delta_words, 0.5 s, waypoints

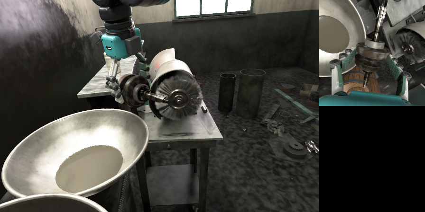R -90 199 497, 3 99 17, 65 -15 74, 91. Camera 1206, -3 46 89, 100 7 0

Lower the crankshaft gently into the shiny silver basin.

R left 74 down 52 near 86 tipaway 0 close 10
